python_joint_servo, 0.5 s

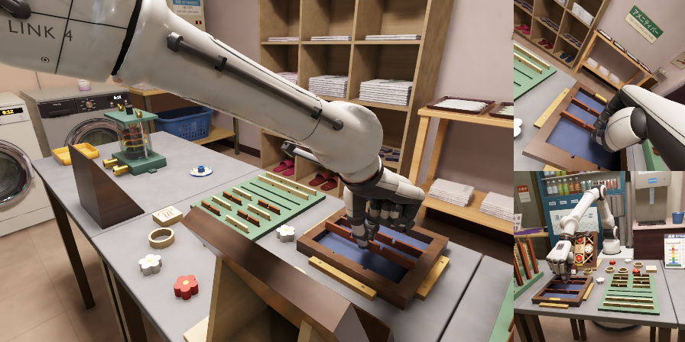R joints 14 20 97 8 26 -26, 739 -122 50, 7 0 -100, 99 -10 7, 0, tips 22 56 176, 23 78 178, 9 64 89, -15 61 79, -31 59 72. Torso joints 303. Base. Camera 237 -324 416, 64 65 -40, 71 -71 -2
arm.servo_j([0.243, 0.348, 1.696, 0.142, 0.458, -0.456])
arm.gripper.move(0.000)
arm.move_thumb(0.022, 0.056, 0.176)
arm.move_index(0.023, 0.078, 0.178)
arm.move_middle(0.009, 0.064, 0.089)
arm.move_ring(-0.015, 0.061, 0.079)
arm.move_little(-0.031, 0.059, 0.072)
torso.move(0.303)
base.move(0.000, 0.000, 0.000)

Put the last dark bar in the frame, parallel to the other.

arm.servo_j([0.244, 0.362, 1.712, 0.171, 0.426, -0.471])
arm.move_thumb(0.026, 0.086, 0.164)
arm.move_index(0.028, 0.048, 0.165)
arm.move_middle(0.009, 0.063, 0.091)
arm.move_ring(-0.015, 0.061, 0.080)
arm.move_little(-0.030, 0.059, 0.073)
